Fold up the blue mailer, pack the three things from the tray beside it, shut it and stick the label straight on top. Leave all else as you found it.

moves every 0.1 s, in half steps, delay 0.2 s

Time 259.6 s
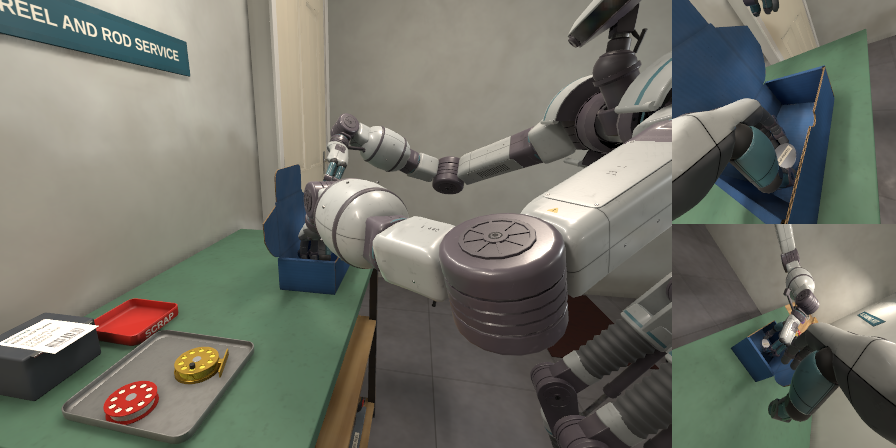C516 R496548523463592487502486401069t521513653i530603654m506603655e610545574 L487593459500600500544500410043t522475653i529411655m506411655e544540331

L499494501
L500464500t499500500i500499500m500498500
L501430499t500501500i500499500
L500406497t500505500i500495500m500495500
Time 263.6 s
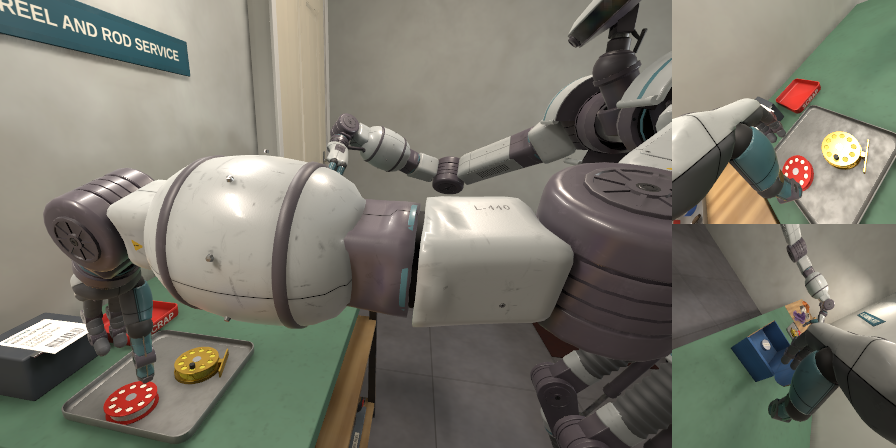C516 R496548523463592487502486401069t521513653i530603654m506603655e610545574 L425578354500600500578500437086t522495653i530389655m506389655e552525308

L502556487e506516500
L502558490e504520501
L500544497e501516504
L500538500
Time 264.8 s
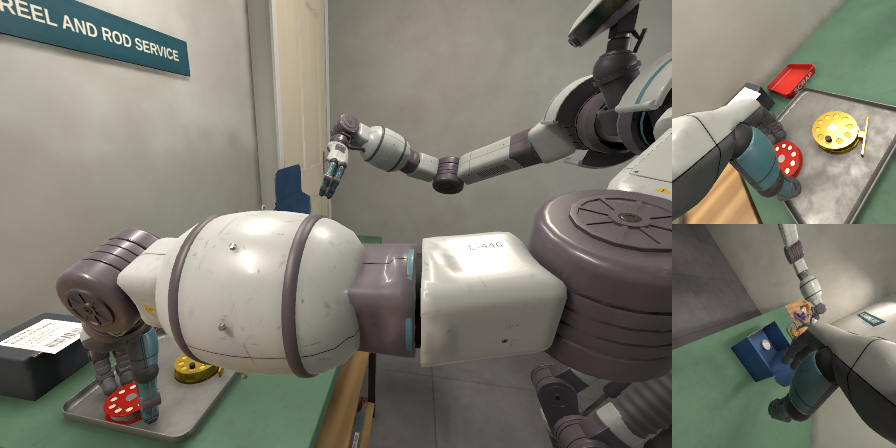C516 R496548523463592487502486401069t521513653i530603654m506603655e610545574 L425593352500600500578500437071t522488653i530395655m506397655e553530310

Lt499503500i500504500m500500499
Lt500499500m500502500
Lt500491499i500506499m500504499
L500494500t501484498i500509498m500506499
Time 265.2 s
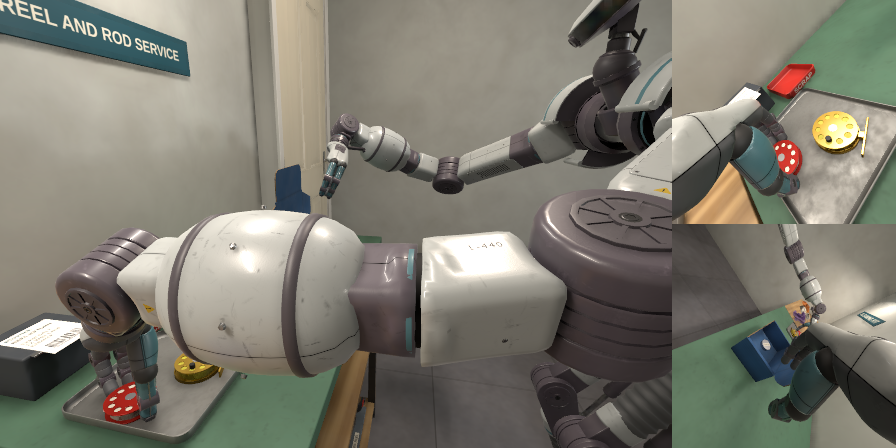C516 R495548523463592487502486401069t521513653i530603654m506603655e610545574 L425593352500600500578500437065t521486653i530402655m506400654e553530310

L500460500t501484499i500510499m500506499
L500424500t500483498i500511499m500508499
L501402501
L507404507500502500500e500460486
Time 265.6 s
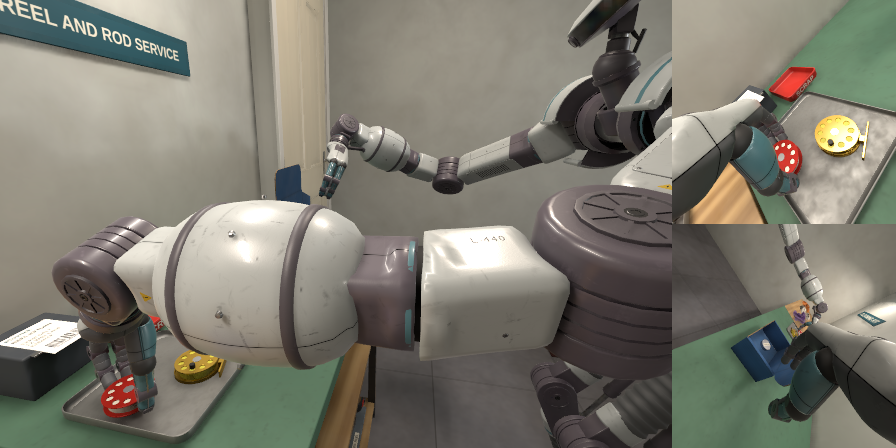C516 R495548523463592487502486401069t521513653i530603654m506603655e610544574 L425585352500600500578500437060t522483653i530403654m506402654e553527308

L524424524500504500500t500485499i500510499e509466478
L542450546500506500500t500486499i500509499m500507499
L558474566500510500500i500508499
L569486575501512499500t500487499m500506499
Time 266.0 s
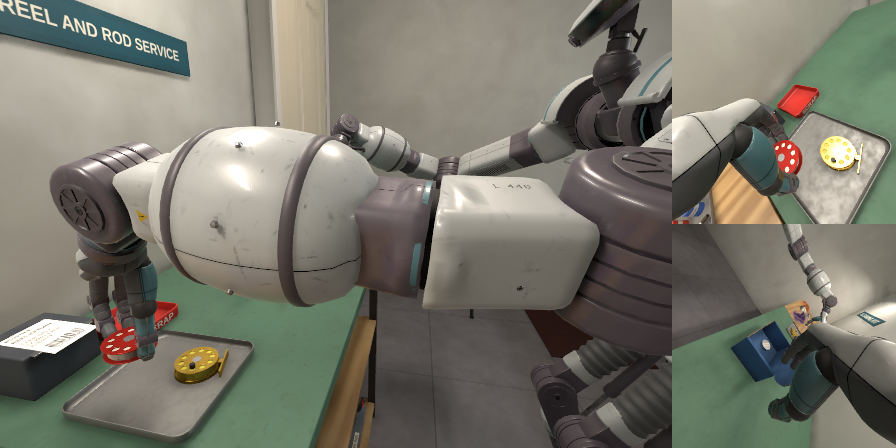C516 R495548523463592487502486401069t521513653i530603654m506603655e610544574 L430569358499600500576500435060t521484653i530404655m506403655e555521304

L575492580501512499500i500507499m501505499
L575494580501512499500t500488499e519496479
L575494580501512499500i500506499
L575492580501512499500m500505499
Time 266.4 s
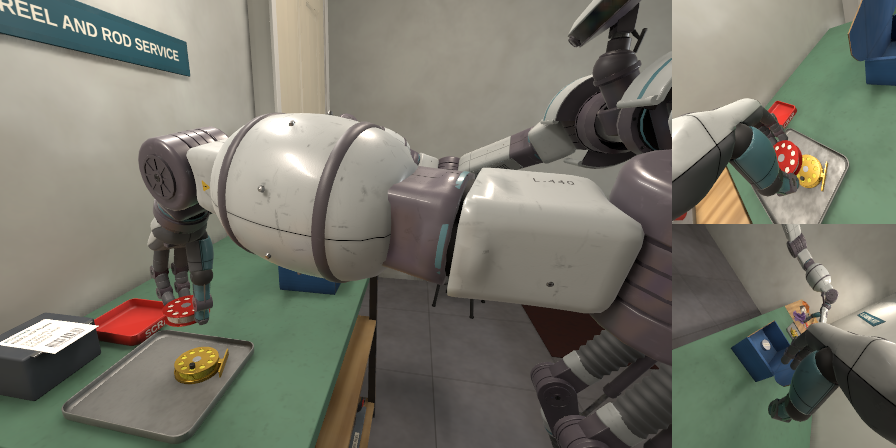C516 R495548523463592486502486401069t521513653i530603654m506603655e610544574 L446566375499600500570500429061t521484653i530404654m506403655e560521298

L576494582501512499500
L574492579501512499500
L574494579500512497500e499500501
L574494582500512497500e494500506
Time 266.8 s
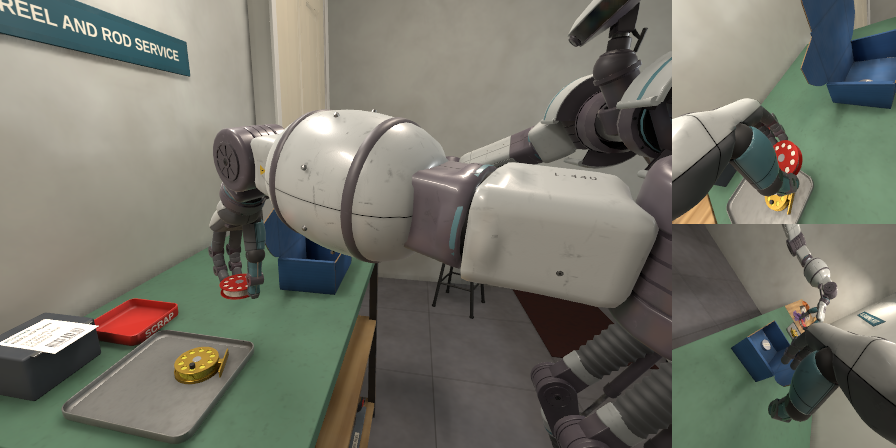C516 R495548523463592487502486401069t521513653i530603654m506603655e610544574 L462565392499600500564501423061t521484653i530404654m506403655e562521296

L574492582501512499500e491500508
L572494580501510499500
L562494585501510499500
L552494591501512499500
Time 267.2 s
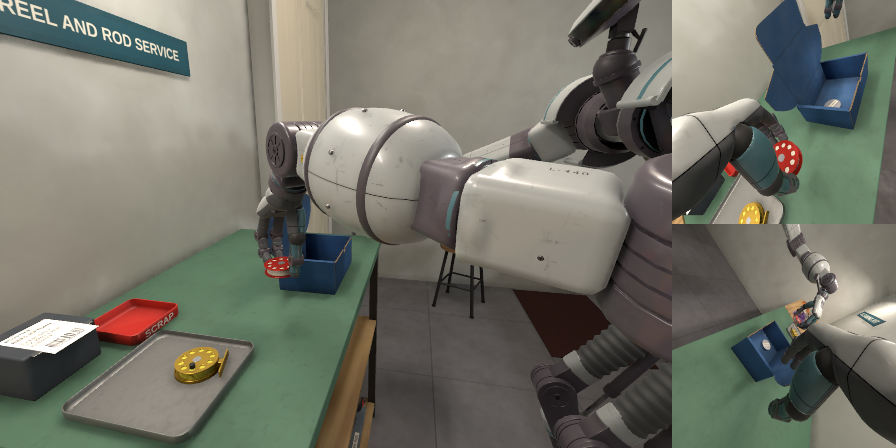C516 R495548523463592487502486401069t521513653i530603654m506603655e610545574 L478563410499600500557500418061t521484653i530404654m506403655e560521298

L537496598500510500500e459510553
L524500605501510499500e452510566
L515500608501510499500e449512574
L512502608500510500500e451512578
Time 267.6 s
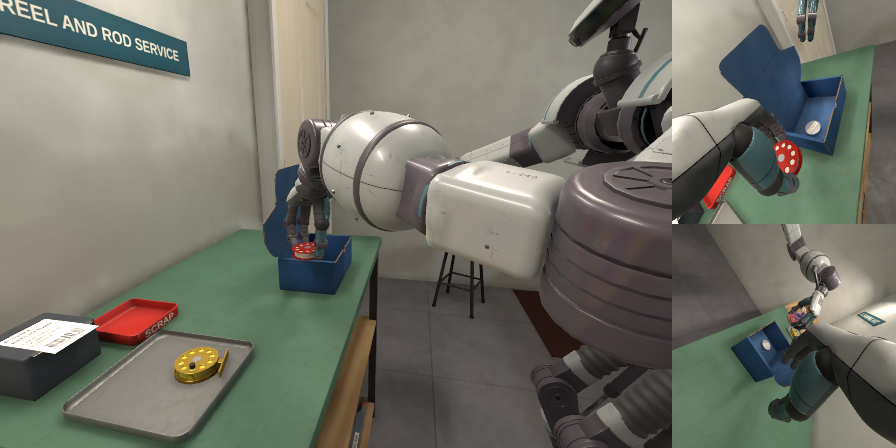C516 R495548523463592487502486401069t521513653i530603654m506603655e610544574 L486562431500600500551500414061t521484653i530404654m506403655e552524309

L511498609500510500500
L512500608500508500500
L514502609500508500500
L512502605501510501500
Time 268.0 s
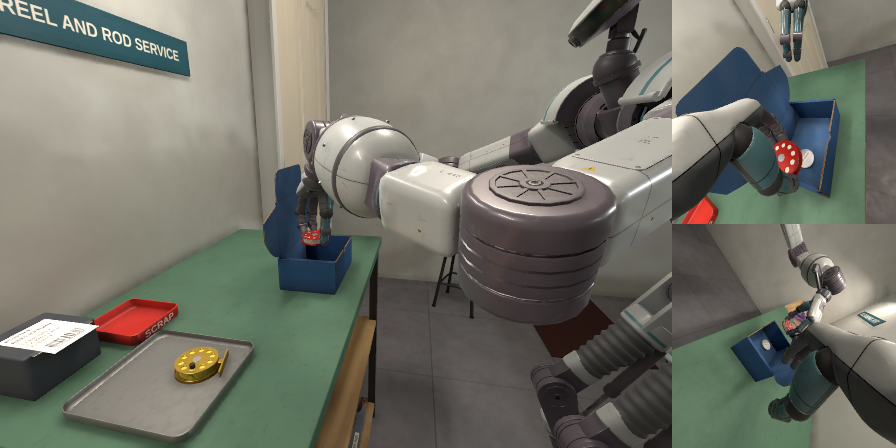C516 R495548523463592487502486401069t521513653i530603654m506603655e610544574 L489563455501600500545499411061t521484653i530404654m506403655e541527327

L510522585501508501500t501488499i499506500e478512566
L506542558501504501500e489516544
L504534527
hold
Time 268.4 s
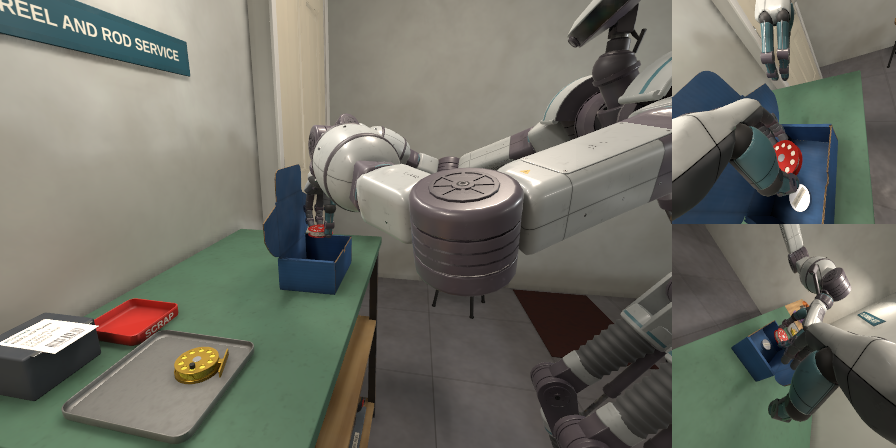C516 R496548524463592487502486401069t521513653i530603654m506603655e610544574 L491567474500600500540499408061t522484653i530404655m506403655e536530343

hold
L500498500
L500506503
L499538504t501489499
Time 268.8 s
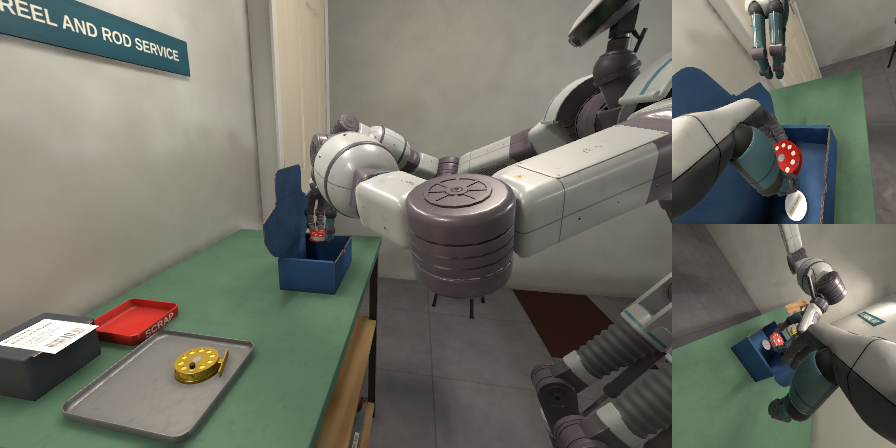C516 R496548523463592487502486401069t521513653i530603654m506603655e610544574 L491569474500600500540500408061t522484653i530404655m506403655e536531343

L498574507
L499590504
L499582501t500489499
L500564500e508524500
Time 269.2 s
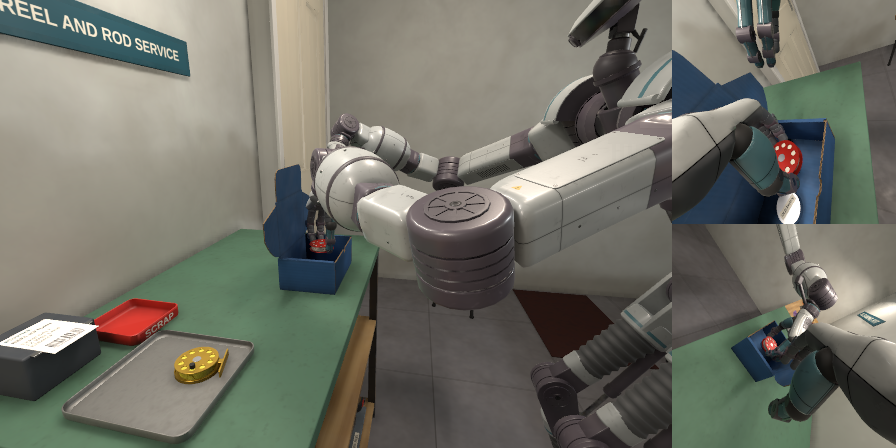C516 R495548523463592487502486401069t521513653i530603654m506603655e610545574 L491582476500600500540500408061t522484653i530404655m506403655e538537344

L500546500
L499522499
L501508499
hold
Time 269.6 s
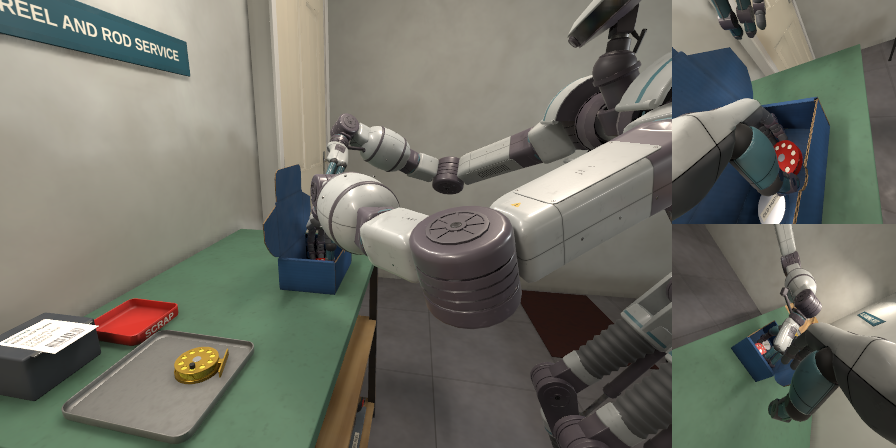C516 R495548523463592487502486401069t521513653i530603654m506603655e610545574 L491593476500600500540500408061t522484653i530404655m506403655e539542344

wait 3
L500500500t500494500i500503500m500503500
L500502500t500501500i500501500m500501500
Li500499500m500499500
L500496500
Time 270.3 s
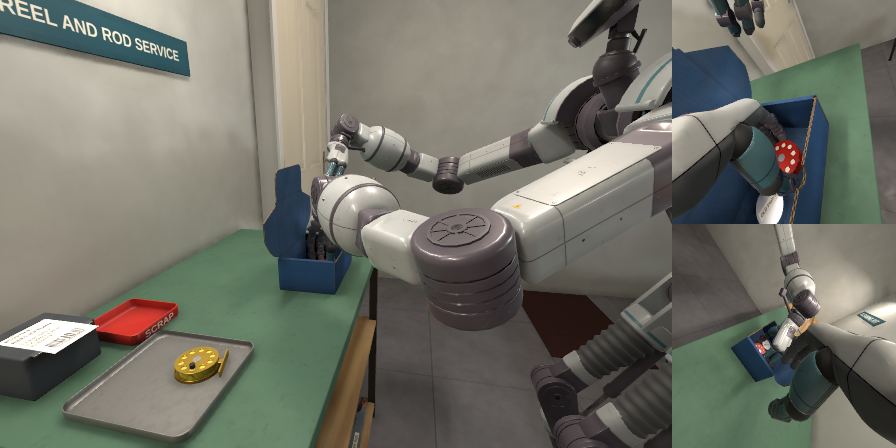C516 R495548523463592487502486401069t521513653i530603654m506603655e610545574 L491593475500600500540500408062t522485654i530403655m506402655e539542344

L500462500t500501500i500498500m500498500
L500426500
L500404497t500505500i500494500m500494500
L499404490t500501500i500497500m500498500e486450491
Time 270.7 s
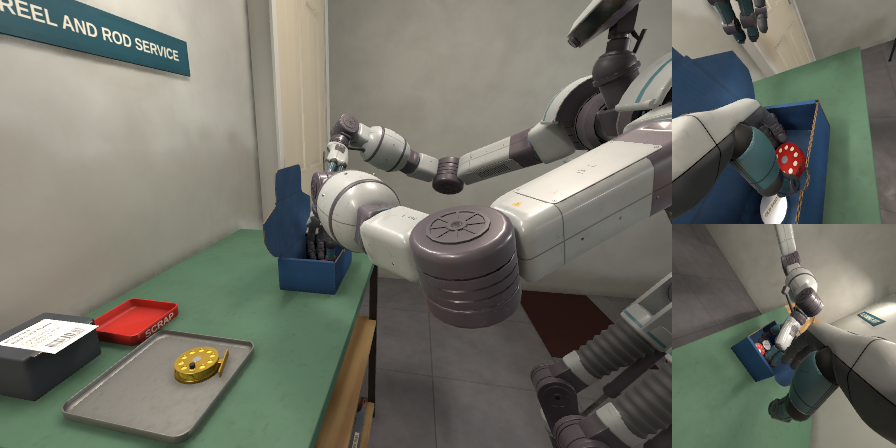C516 R495548523463592487502486401069t521513653i530603654m506603655e610545574 L491585476500600500540501408065t522487654i530402655m506401655e538539344

L496420465t499503500i500494500m500495500
L493444438499498499500t499505500i500493500m500494500
L489470411499496499500t499509500i500490500m500491500
L486480397500494500500t500506500
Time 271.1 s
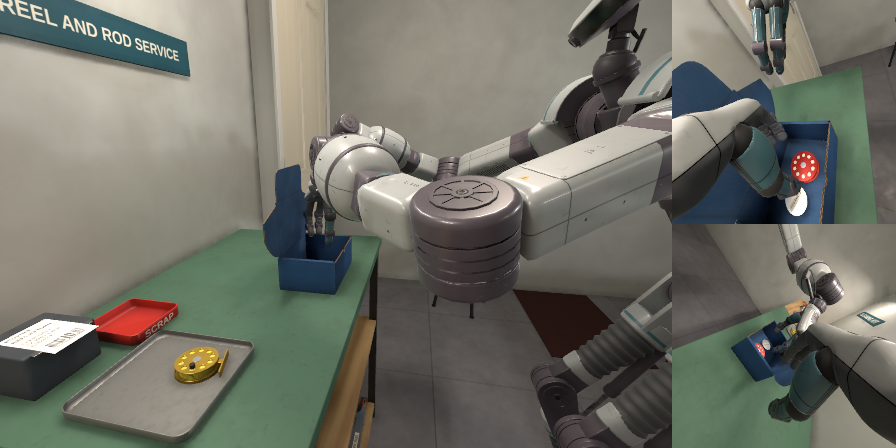C516 R496548524463592486502486401069t521513653i530603654m506603655e610545574 L490568468500600500540500408075t522490654i530395655m505395655e538530338

L488488389500494500500e538484410
L488488389501494499500e541480413
L488486389499494499500e542480420
L486488391499496499500e545480423
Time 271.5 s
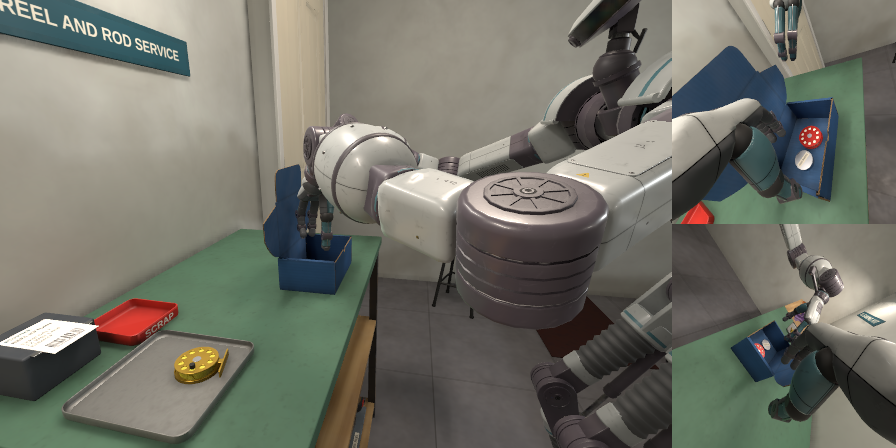C516 R495548523463592486502486401069t521513653i530603654m506603655e610545574 L488564445499600501544501410087t521496654i530388655m505389655e546527319

L482490392499496499500e545480429
L474492395499496499500e542484440
L459498403499496499500e533490457
L442504411500496500500e523488469
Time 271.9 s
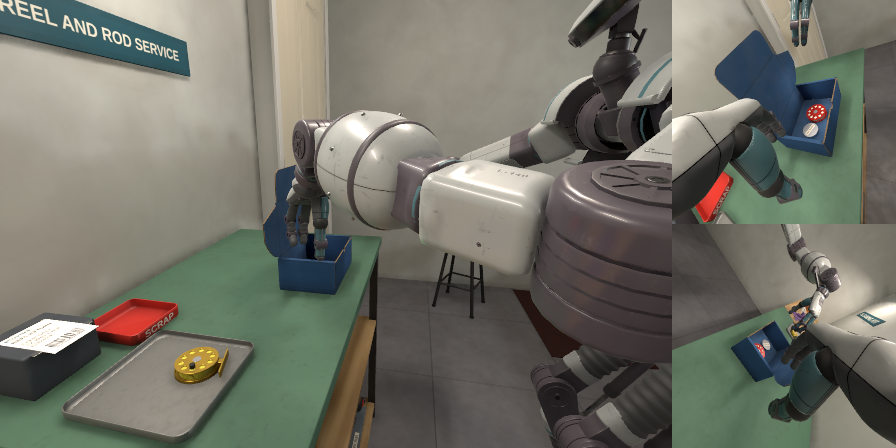C516 R496548523463592486502486401069t521513653i530603654m506603655e610545574 L484562421500600500547500412087t522496654i530388655m505389655e556523303

L429510418500496500500
L421510421
L421512421
L422512419499498501500
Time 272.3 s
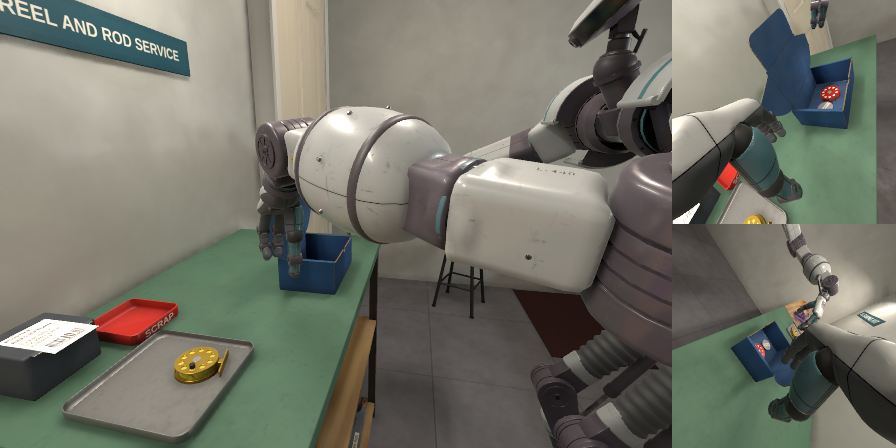C516 R496548523463592487502486401069t521513653i530603654m506603655e610545574 L469563402500600501549501413087t522496654i530388655m505389655e559522299

L422510419499496501500
L424510421e486494514
L424512424
L428518428499498501500
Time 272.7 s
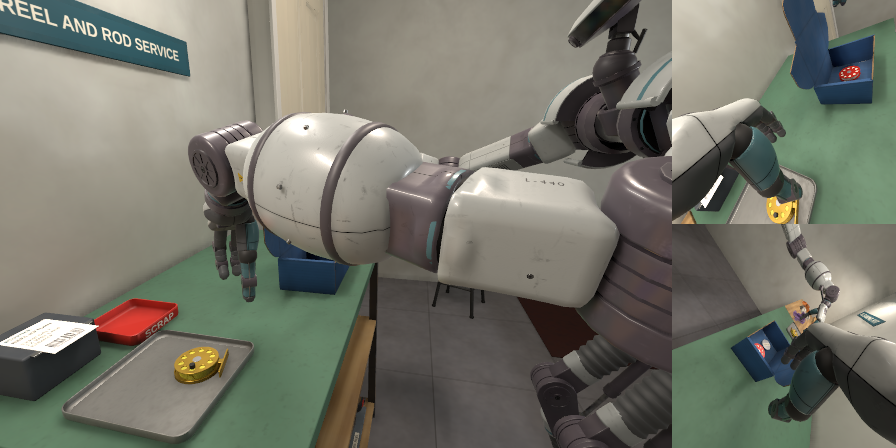C516 R496548523463592487502486401069t521513653i530603654m506603655e610545574 L453566385500600501550500414087t522496654i530388655m505389655e557522301

L450548448
L474570473499498501500
L490554490
hold
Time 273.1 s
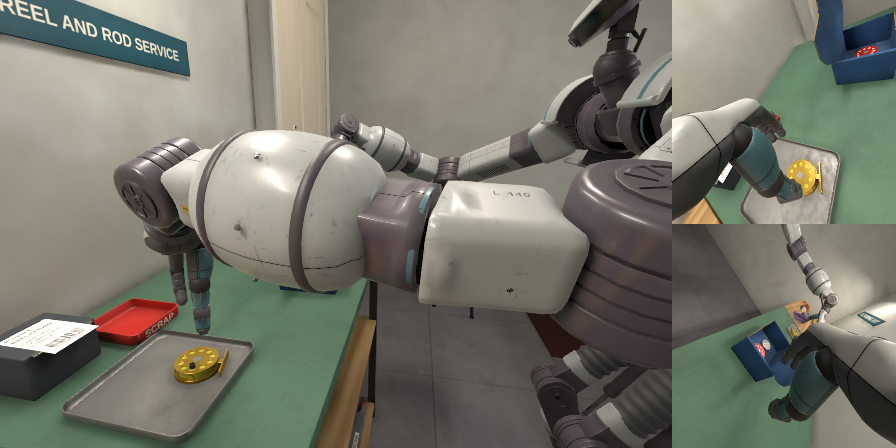C516 R495548523463592487502486401069t521513653i530603654m506603655e610545574 L441575373500600501551500414088t522496654i530388655m505389655e555525305

L501498501
hold
hold
hold
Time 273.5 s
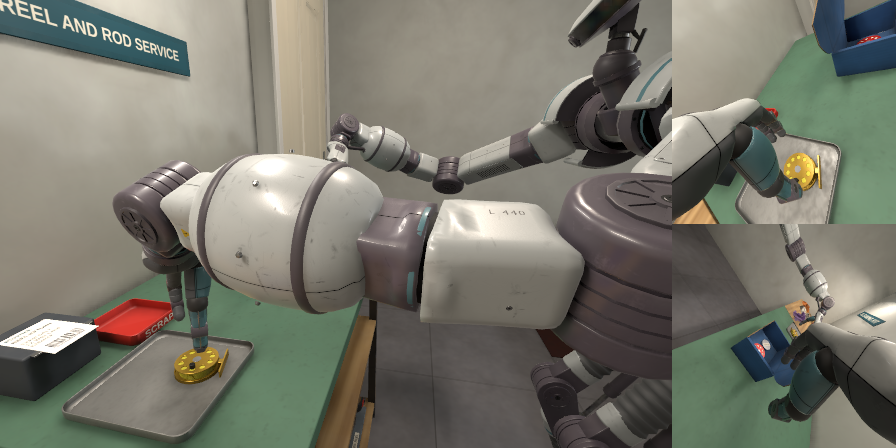C516 R496548523463592487502486401069t521513653i530603654m506603655e610544574 L441577373500600500551500414088t522496654i530388655m505389655e555526305

L500530497
L502554493e506516500
L502558493e506516500
L500542497e501512501
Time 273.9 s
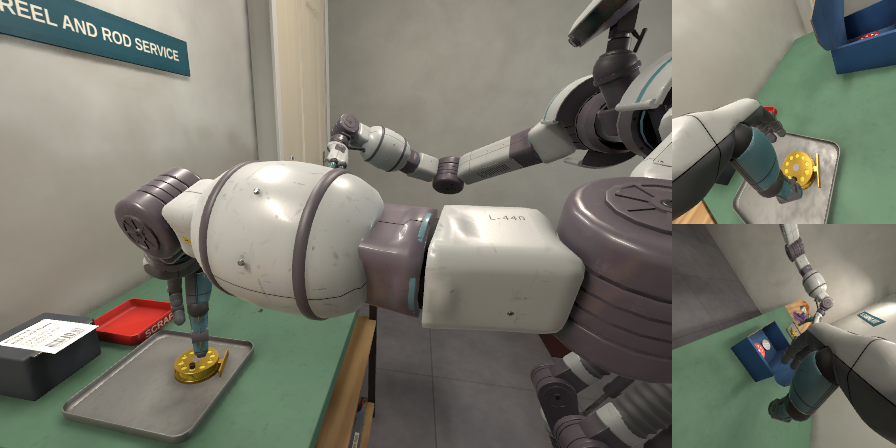C516 R496548523463592487502486401069t521513653i530603654m506603655e610544574 L441583372500600500551500414088t522496654i530388655m505388655e555528306

L500536500
L500532500
L500522500
L500512500m500502500
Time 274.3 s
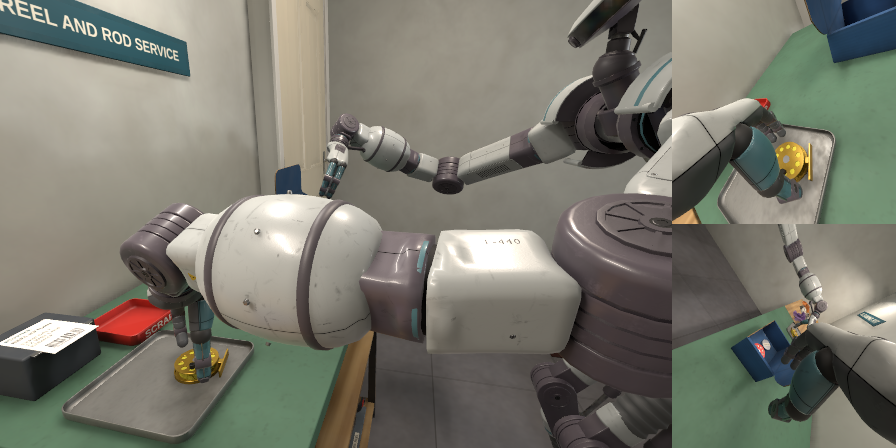C516 R495548523463592487502486401069t521513653i530603654m506603655e610545574 L441591372500600500551500414088t522496654i530388655m505388655e556531306

L500502500t500496500i500503500m500505500
L501498499t500492500i500507500m500508500
Lt500489500i500510500m500510500
L500498500t500490500i500510500m500506500
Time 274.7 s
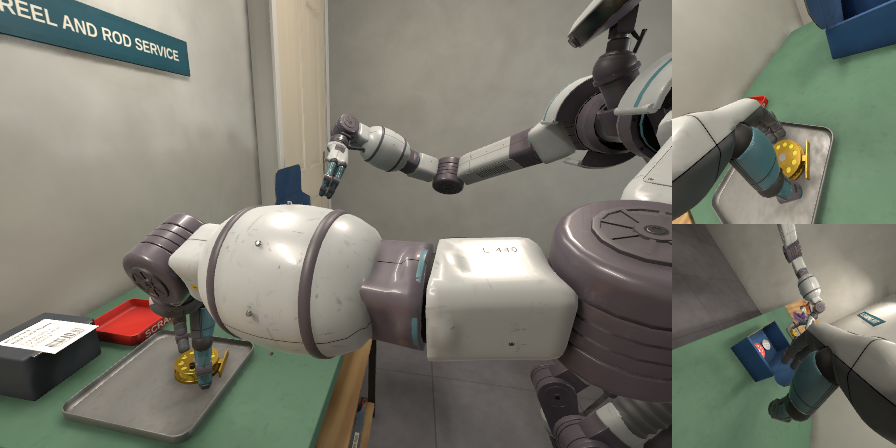C516 R495548523463592487502486401069t521513653i530603654m506603655e610545574 L441593372500600500551500414081t522493654i530391655m506393655e556532306

Lt500492500i500509500m500505500
Lt500503500i500504500m500504500
Lt500500499i500501499m500502499
Lt500493499i500504499m500502499
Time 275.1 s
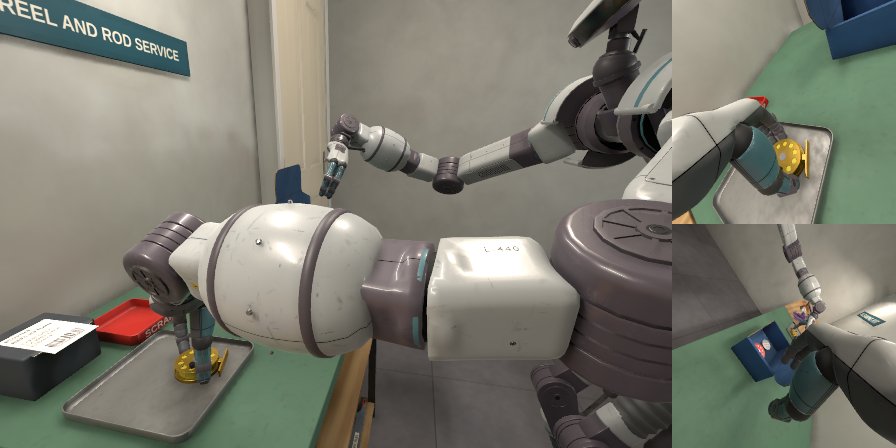C516 R495548523463592487502486401069t521513653i530603654m506603655e610545574 L441593372500600500551500414065t522486654i530400655m506400655e556532306

Lt501484499i500507499m500503499
Lt501483498i500509499m500504499
Lt501482498i500512499m500507499
L501498499
Lt500484498
L500498500t500485499
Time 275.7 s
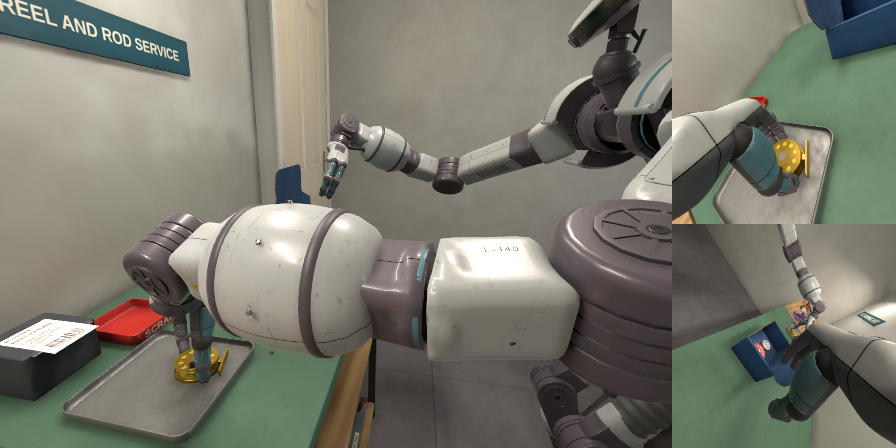C516 R495548523463592487502486401069t521513653i530603654m506603655e610545574 L442593372500600500551500414062t522483653i530401654m505401654e556532306

Lt500486499i499510499
hold
L500478500t501487499i500508499m501505499
L500442500
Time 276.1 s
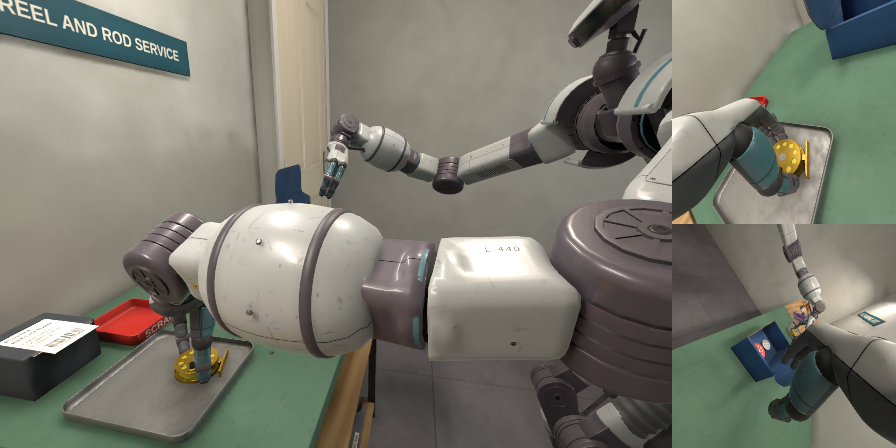C516 R495548523463592487502486401069t521513653i530603654m506603655e610545574 L442593372500600500551500414062t522484653i530402654m505402654e556532306

L501412501
L503400503e496458490
L514410514
L532432533
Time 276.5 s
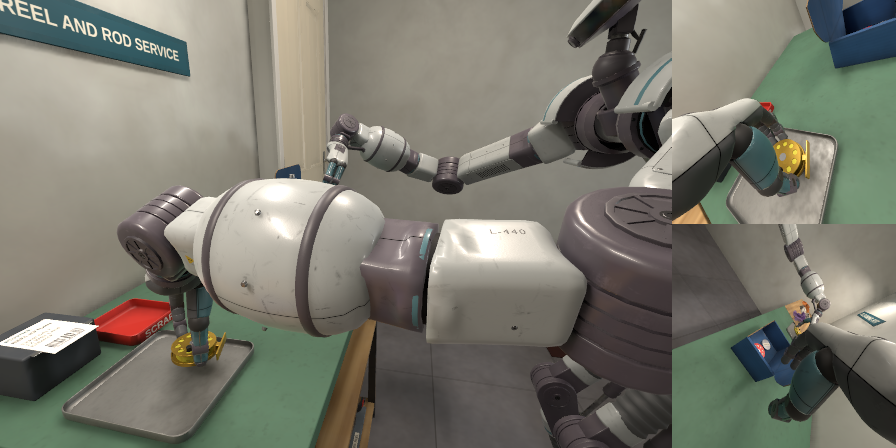C516 R495548523463592487502486401069t521513653i530603654m506603655e610545574 L442579372499600500552500414063t522485653i530402654m506402654e555525304

L551460553
L565476568500502500500
L572488575e513492482
L575490578501504499500
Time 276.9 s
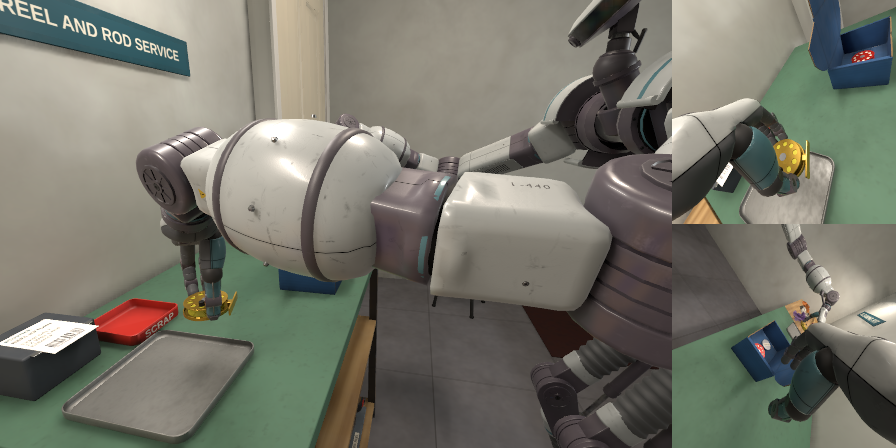C516 R495548523463592487502486401069t521513653i530603654m506603655e610545574 L450566380499600500551500414063t522485653i530402654m506402654e558522300

L575490578
L574490576
L572490578501502499500
L574490579501504499500
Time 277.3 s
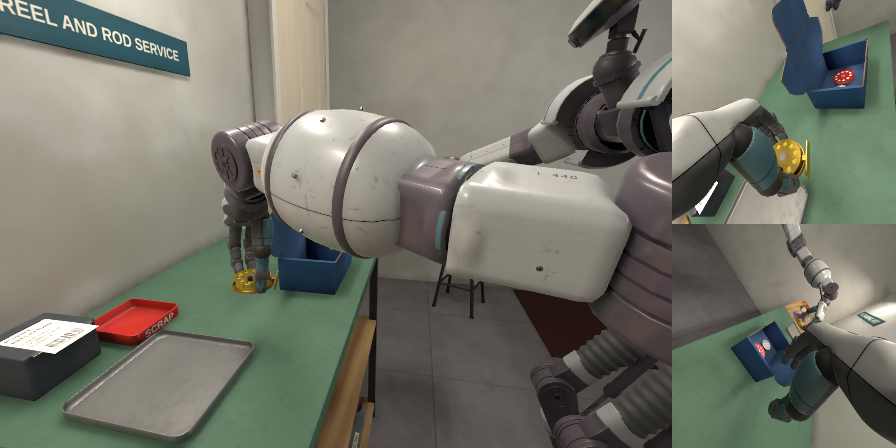C516 R495548523463592487502486401069t521513653i530603654m506603655e610545574 L466564397499600500550500413063t522485653i530402654m506402654e560522298

L569490580e488500514
L559492584500506500500e480498522
L544494591500508500500
L528498601500512497500
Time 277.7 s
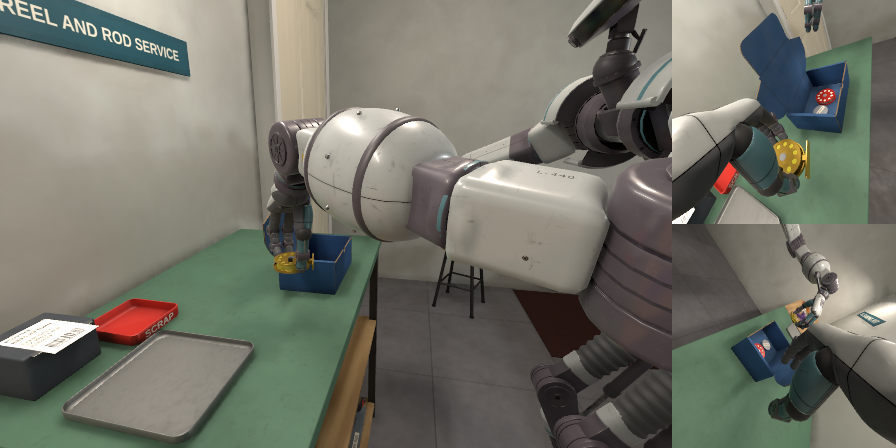C516 R495548523463592487502486401069t521513653i530603654m506603655e610544574 L481562415499600500548500412063t522485653i530402654m506402654e557522301

L515500605500514497500
L511502606501514499500e452510574
L511500606501514501500
L511496606501514501500
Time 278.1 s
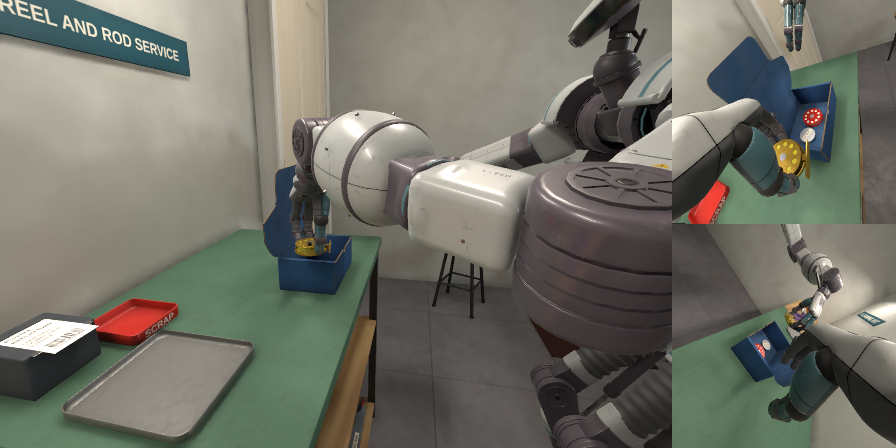C516 R495548523463592487502486401069t521513653i530603654m506603655e610544574 L487562437500600500540499408063t522485653i530402654m506402654e547525316

L512500608500514500500
L509500608500514500500
L508512595501512501500e470506579
L507534571501508501500
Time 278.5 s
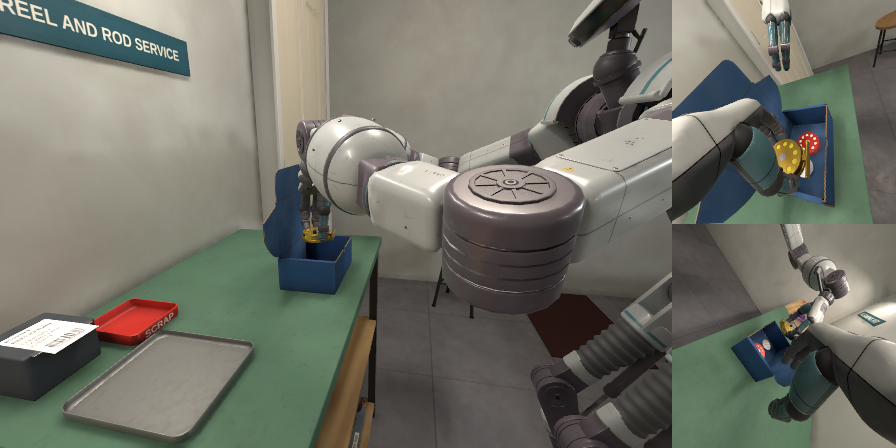C516 R496548523463592487502486401069t521513653i530603654m506603655e610544574 L489562460500600500530499405063t522485653i530402654m506402654e538527335

L505538540501506501500
L503522514
hold
hold
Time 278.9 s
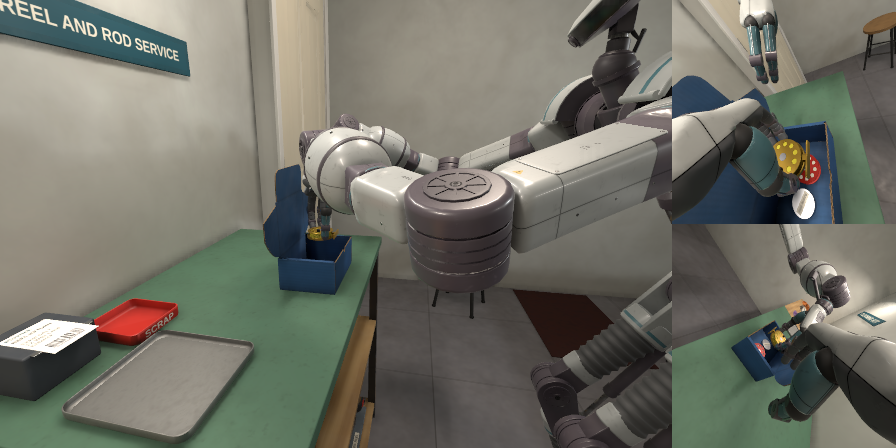C516 R495548523463592487502486401069t521513653i530603654m506603655e610544574 L490568474500600499524499403063t522485653i530402654m506402654e535530344

hold
L500530503
L499560504
L499570504
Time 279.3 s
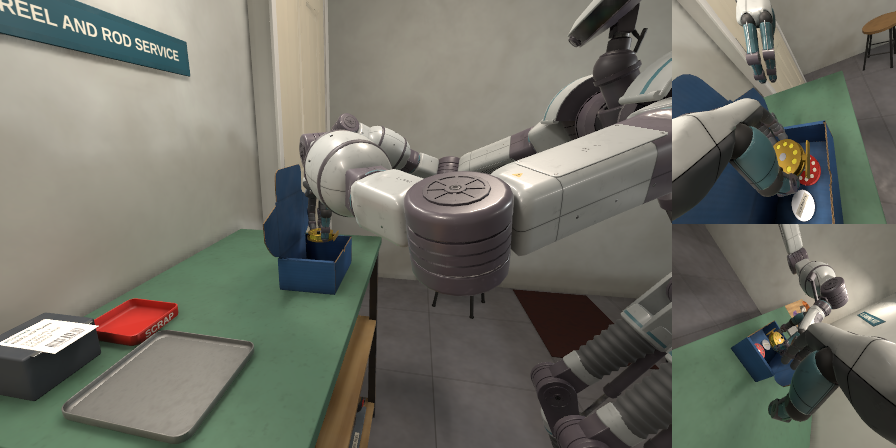C516 R496548523463592487502486401069t521513653i530603654m506603655e610544574 L490568474500600500524500403063t522485653i530402654m506402654e536531344

L499558501e507522499
L500546500
L501532499
L500516500
